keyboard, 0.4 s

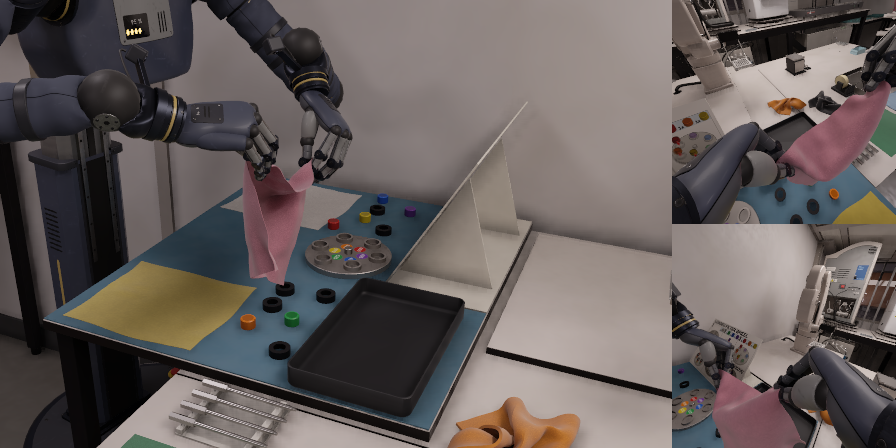R -100 349 988, 38 78 49, 91 -40 -7, 0, tips 13 44 125, 22 52 126, 4 52 126, -13 47 122, -28 49 109. L -36 429 1142, -32 87 -37, -82 -6 57, 0, tips 16 -42 126, 22 -52 126, 4 -49 127, -13 -47 121, -27 -49 110. Base. Camera 670, 1 41 91, 100 -2 0

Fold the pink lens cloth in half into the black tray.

R> d7 f12 s10 i2 e6 l1 L> d12 r15 i6 q4 l5
